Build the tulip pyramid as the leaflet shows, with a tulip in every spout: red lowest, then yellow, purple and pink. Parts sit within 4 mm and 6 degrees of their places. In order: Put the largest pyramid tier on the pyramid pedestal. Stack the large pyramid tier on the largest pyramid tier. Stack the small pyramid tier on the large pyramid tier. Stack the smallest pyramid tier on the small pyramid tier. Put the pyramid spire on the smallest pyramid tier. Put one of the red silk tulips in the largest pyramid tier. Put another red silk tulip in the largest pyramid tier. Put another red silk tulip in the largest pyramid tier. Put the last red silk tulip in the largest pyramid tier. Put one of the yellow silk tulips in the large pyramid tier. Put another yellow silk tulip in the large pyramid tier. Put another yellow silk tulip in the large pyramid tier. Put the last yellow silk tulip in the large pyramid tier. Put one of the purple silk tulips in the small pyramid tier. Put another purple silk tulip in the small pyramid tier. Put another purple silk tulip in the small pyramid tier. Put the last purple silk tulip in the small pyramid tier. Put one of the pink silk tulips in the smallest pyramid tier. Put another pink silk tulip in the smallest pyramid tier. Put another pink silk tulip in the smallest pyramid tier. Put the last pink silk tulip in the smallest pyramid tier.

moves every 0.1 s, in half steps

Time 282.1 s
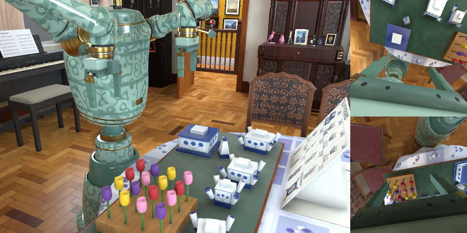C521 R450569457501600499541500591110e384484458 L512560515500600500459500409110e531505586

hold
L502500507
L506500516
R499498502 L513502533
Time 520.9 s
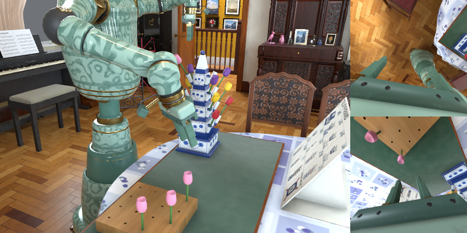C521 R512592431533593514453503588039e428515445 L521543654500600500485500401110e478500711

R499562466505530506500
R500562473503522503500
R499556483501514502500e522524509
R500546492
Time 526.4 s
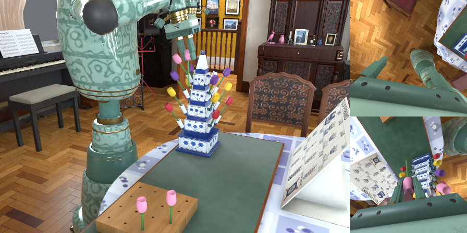C521 R514543504527596498422524558024e455508451 L521543654500600500485500401110e478500711

R495448601486472504500
R499456604486470504500
R500464606486470504500
R502474607486470504500
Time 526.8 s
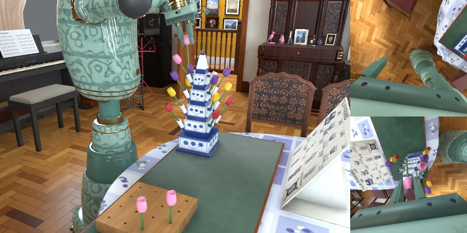C521 R514534526525596492411526538024e475498464 L521543654500600500485500401110e478500711

R506482608486470504500
R511492605488472505500e574480597
R512502601489474503500
R514512587493482502500
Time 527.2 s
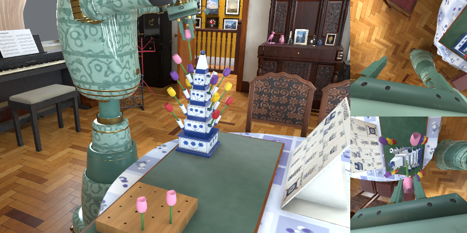C521 R516532548524596487405526517024e491491485 L521543655500600500485500401110e478500711

R514518573498490501500
R513522550500494500500
R510526530
R505522510
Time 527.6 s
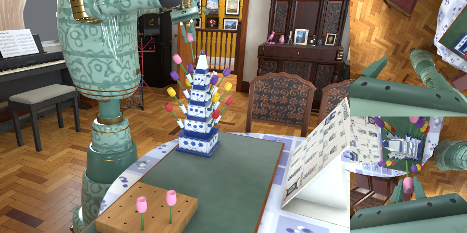C521 R518537560524596486404526511024e497493496 L521543655500600500485500401110e478500711

R503516497
R502510494
R501506496
Re501510498
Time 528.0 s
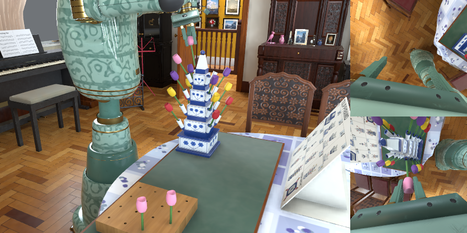C521 R519539560525596487404526511024e497496495 L521543654500600500485500401110e478500711

hold
hold
hold
hold
R499504498
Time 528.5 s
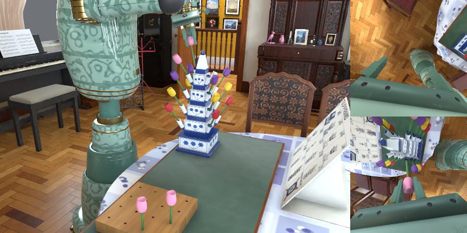C521 R519539560525596487404526511024e497497495 L521543655500600500485500401110e478500711

R500510494498500499500
R501516490
R501518488
R502524486
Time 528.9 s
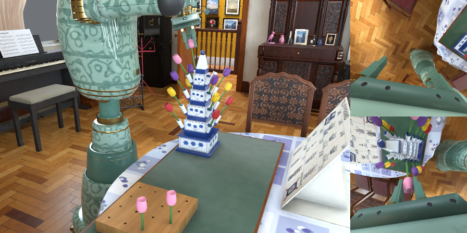C521 R519542558525596486404526511024e496499494 L521543655500600500485500401110e478500711

R505528485
R505528485
R505526485
R503520490
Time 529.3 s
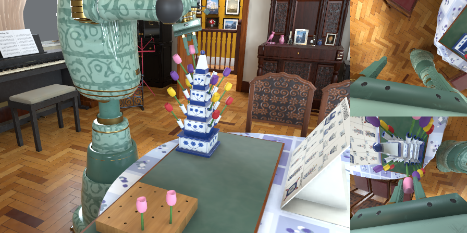C521 R521548555525596486404526511024e495504491 L521543654500600500485500401110e478500711

R500512494
R499506496
hold
hold
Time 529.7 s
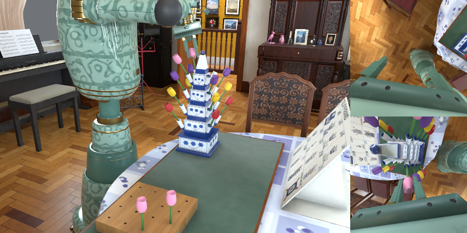C521 R521550554525596486404526511024e495506490 L521543655500600500485500401110e478500711

hold
R500500500
R501502498
hold
R498500499500500500515
hold
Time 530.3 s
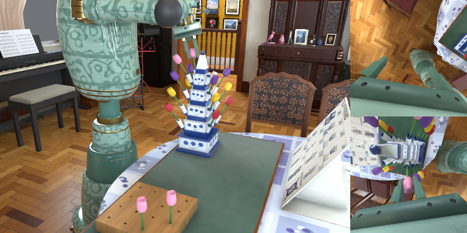C521 R521551553525596486404526511026e495507490 L521543654500600500485500401110e478500711

hold
hold
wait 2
R498490506e503498505
R495480511e505488510
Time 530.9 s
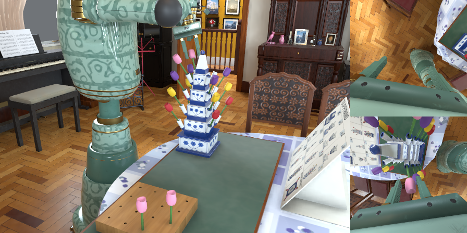C521 R521550554525596486404526511039e495506491 L521543654500600500485500401110e478500711

R492470519
R492464521
R494464507500502500500
R498468485501504498500
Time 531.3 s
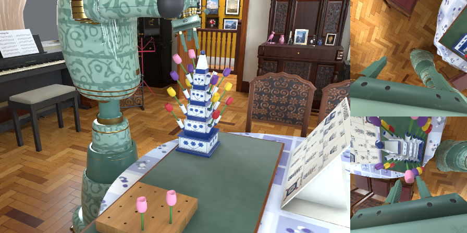C521 R519543557525596486404526511039e496500493 L521543655500600500485500401110e478500711

R503470455502508499500
R504468430503514497500e469484441
R504470414506522495500e459490427
R505474406506528493500e451492425
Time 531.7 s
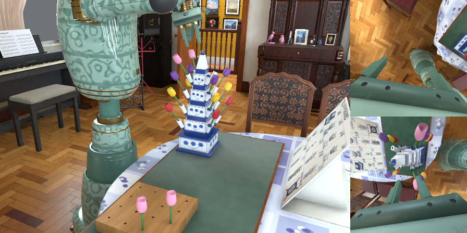C521 R520537544526596486407528521039e490496482 L521543654500600500485500401110e478500711

R504478401506534493500e445492425
R502482401506536493500e440494428
R500490400506534493500e438506434
R500496400506534493500
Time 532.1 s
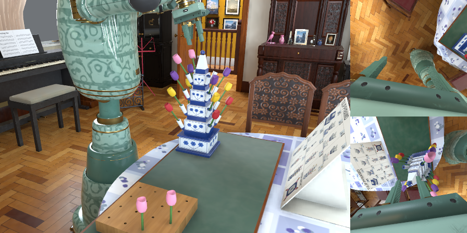C521 R521533523527595485416531545039e478496466 L521543655500600500485500401110e478500712

R498504399507536492500
R495512403507536492500
R491520404506534493500
R488526405506534493500
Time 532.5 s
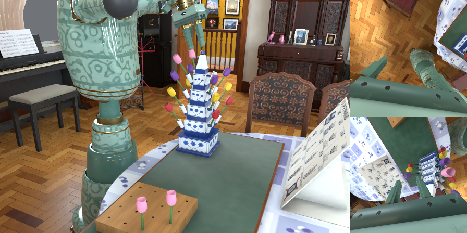C521 R520536502528595483432532567039e462500454 L521543654500600500485500401110e478500711

R487534409507536492500
R487542411507536492500
R484546414509534492500
R482550418509534492500
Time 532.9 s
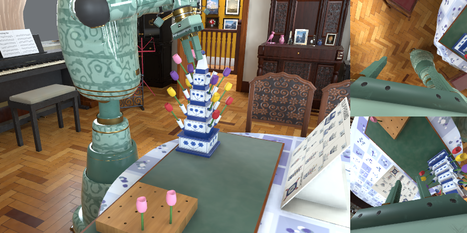C521 R518544483529594482454530583039e446505448 L521543654500600500485500401110e478500711

R482552420509534492500
R481554422506534493500
R481556423508534494500
R481560423509536492500
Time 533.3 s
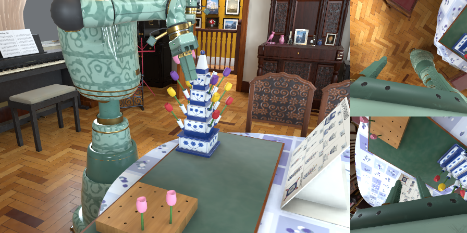C521 R514556466529594481478526594039e433507445 L521543654500600500485500401110e478500711

R480560425509536492500
R480560425509534492500
R480560425509534492500
R480560425509534492500
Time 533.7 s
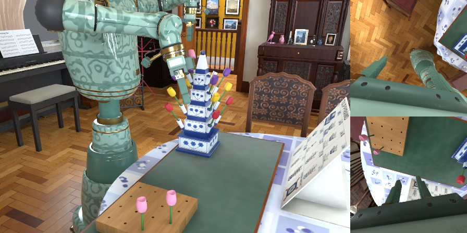C521 R510569450529593479504520598039e424507444 L521543654500600500485500401110e478500711

R480558425509536492500
R482558426509536492500
R484558427510534495500
R485556425510534495500
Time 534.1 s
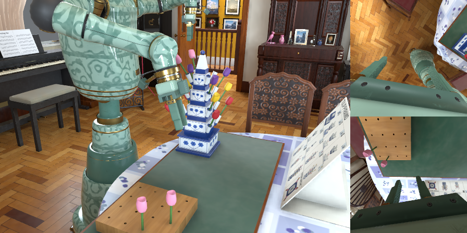C521 R506582433528594479529513595039e422507444 L521543654500600500485500401110e478500711

R485554425509536492500
R485554425509536492500
R487556425508534494500
R488556428508532494500
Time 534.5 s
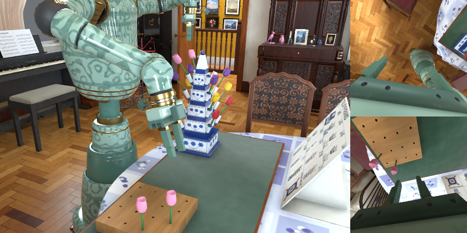C521 R503594417527594478553505585039e425511445 L521543654500600500485500401110e478500711

R491554433508526494500
R490548441506518495500
R492542456502510499500
R496536472501506498500
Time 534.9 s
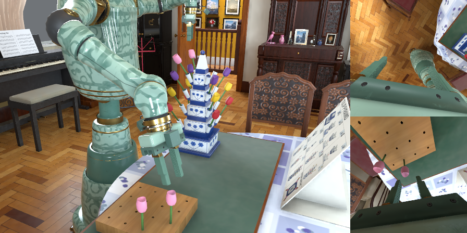C521 R501604404526594478564500577039e431517446 L521543654500600500485500401110e478500711

R500528487
R501518496
R500510500
hold
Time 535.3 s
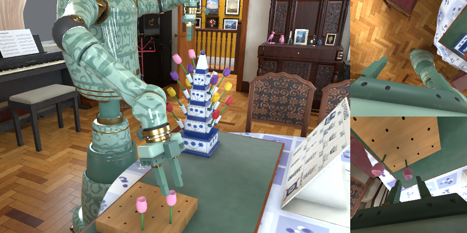C521 R501609402526594478565500576039e433520447 L521543654500600500485500401110e478500711

R501502502
hold
hold
hold
R499506502499500502500
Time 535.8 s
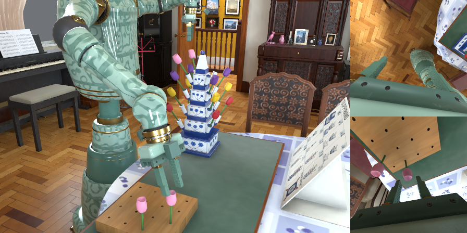C521 R501609402526594478565500576039e433520447 L521543654500600500485500401110e478500711

R499516502499502504500
R500532500
R498540499
R498536501
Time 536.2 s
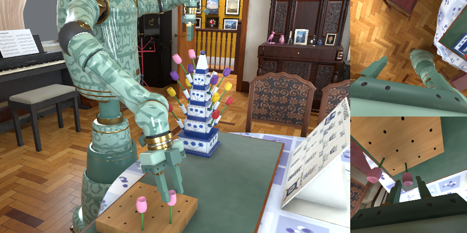C521 R501615402525594477566501575039e436524448 L521543654500600500485500401110e478500711

R498526501
R500512500
R500504500
hold
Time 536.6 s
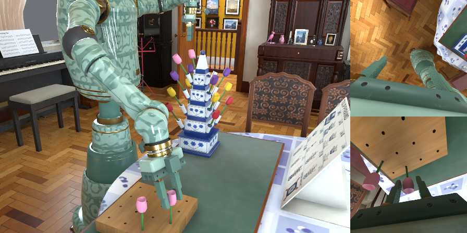C521 R501619402525594477566501575039e438526449 L521543654500600500485500401110e478500711

R498500499500500500481
hold
R500500500
hold
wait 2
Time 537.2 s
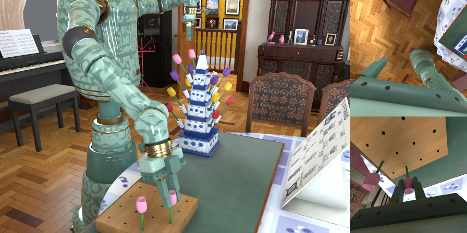C521 R501619402524594477566501575024e438526449 L521543654500600500485500401110e478500711

R500490500e501486496
R500476500
R502452501
R501432504
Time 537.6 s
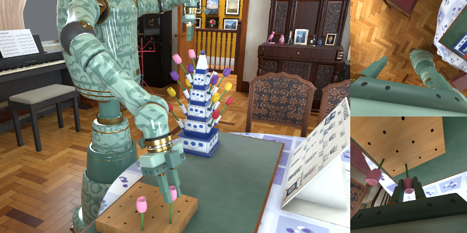C521 R501614402524594477566502575024e436522448 L521543654500600500485500401110e478500711

R506412514
R512404529500498500500
R520404545499496502500
R526408560501496504500
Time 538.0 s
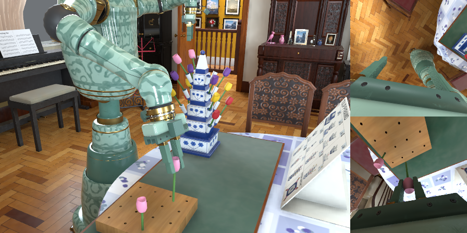C521 R503595408525594477565502576024e428512445 L521543654500600500485500401110e478500711

R529414571502494507500
R529420577504490509500
R530424582503486511500
R530426582503484511500
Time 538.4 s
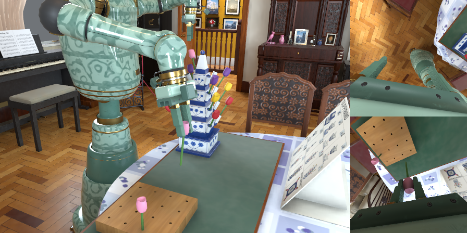C521 R509577424521596479560504580024e428509444 L521543654500600500485500401110e478500711

R531428586502484513500
R530430588502484513500
R528430588502484513500
R528432588502482513500
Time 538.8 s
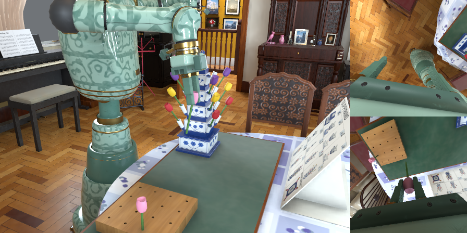C521 R515562441515597482550508586024e435508445 L521543654500600500485500401110e478500711

R528434589502482513500e557488511
R527434591502482513500e564482515
R528438596502482513500e572478519
R531446599504482514500
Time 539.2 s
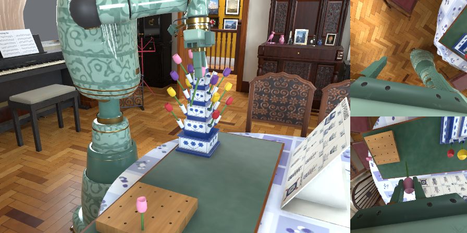C521 R521549460508598485538511592024e447505448 L521543654500600500485500401110e478500711

R537452601504482514500
R539458601502482513500
R541466602500482513500
R544472600500482513500
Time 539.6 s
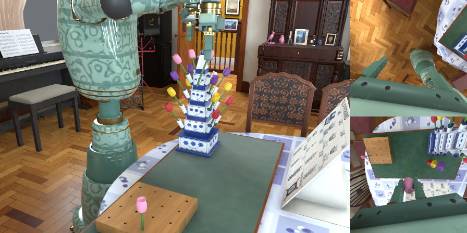C521 R529540481501599487525513596024e465499456 L521543654500600500485500401110e478500711

R545478601503482511500
R545482601503482511500
R547486601503482511500
R549490602501482511500e572488588
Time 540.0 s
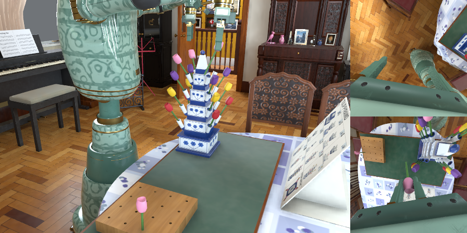C521 R539536503493599487511513599024e482493472 L521543654500600500485500401110e478500711

R550494600501482511500e569494597
R550496600502482509500e563500604
R548498598502482509500
R546502593502484509500
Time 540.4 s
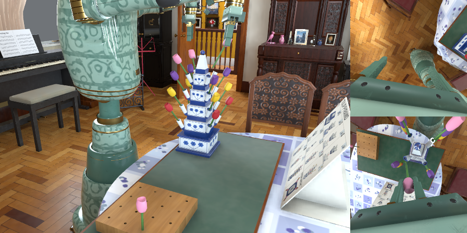C521 R549535524486598486497513599024e496492494 L521543654500600500485500401110e478500711

R540504583502488507500
R532508568501492502500
R523514550500494500500
R513516533
